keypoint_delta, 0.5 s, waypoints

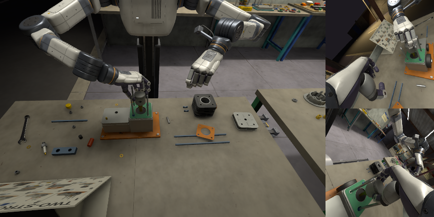R -76 420 478, 32 95 -3, 79 -26 55, 41, tips 15 18 124, 24 73 126, 7 74 125, -10 43 56, -22 41 51. L 133 355 458, -11 98 -13, 64 17 75, 20, tips 17 -22 107, 17 -72 108, 6 -43 74, -10 -40 67, -21 -39 60. Base. Camera 626, 3 72 69, 100 -5 0

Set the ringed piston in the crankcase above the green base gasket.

R499510502511496505489504486t501514498i499493499m500492498r500499500l501500500 L500500500503500504497499497t500500500i500500500m500500500r500500500l500500500 B500500500
